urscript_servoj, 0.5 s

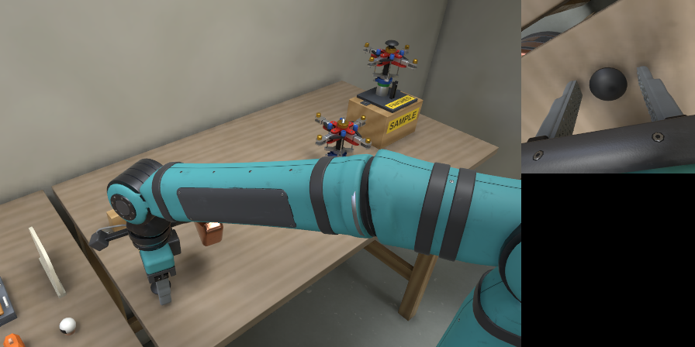R joints -22 -10 120 0 70 127, 502 177 866, 0 0 -100, 96 -26 0, 60. Camera 0 378 1499, 60 -54 -59, -66 -76 2
servoj([-0.3820, -0.1730, 2.0876, 0.0007, 1.2277, 2.2197])
rq_move(116)

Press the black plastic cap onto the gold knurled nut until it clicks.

servoj([-0.3817, -0.1759, 2.0761, 0.0006, 1.2439, 2.2132])
rq_move(255)
